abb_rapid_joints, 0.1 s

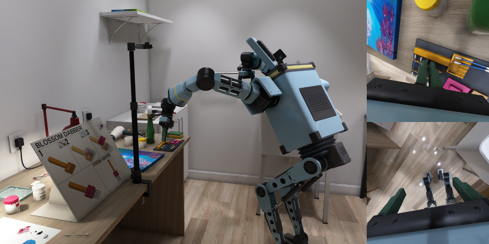R joints 142 4 -71 99 -67 106 -79, 363 43 298, 0 0 -100, 0 -100 0, 110. L joints -13 125 4 78 106 -67 37, 443 662 51, -24 35 -90, 51 -74 -43, 6. Torso joints 309. Base. Camera -957 1633 556, 76 -61 -23, -62 -78 -1
T_ROB_R: MoveAbsJ [142.2,4.4,-71.0,99.2,-67.3,105.9,-78.7], vmax, fine, tool0;
T_ROB_R: g_MoveTo 110.0;
T_ROB_L: MoveAbsJ [-13.2,125.1,3.8,77.7,106.4,-67.3,37.3], vmax, fine, tool0;
T_ROB_L: g_MoveTo 6.0;
Set_torso [309.4];
Set_base [0.0,0.0,0.0];

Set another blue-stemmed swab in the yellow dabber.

T_ROB_L: MoveAbsJ [-8.7,123.4,-0.1,83.9,103.1,-65.7,40.3], vmax, fine, tool0;
T_ROB_L: g_MoveTo 8.0;
Set_base [0.0,0.1,0.0];
